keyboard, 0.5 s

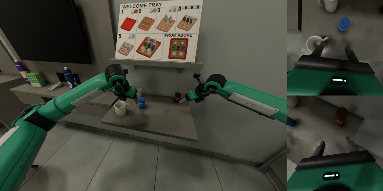R 271 353 509, -25 81 53, 91 0 42, 71. L -78 318 462, 16 88 45, 94 -1 -33, 72. Base. Head 0 32. Camera 1183, 0 53 85, 100 0 0

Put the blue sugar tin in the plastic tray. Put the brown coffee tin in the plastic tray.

R> d11 f6 w68 i1 e1 L> d49 f29 w38 k3 q3 j1
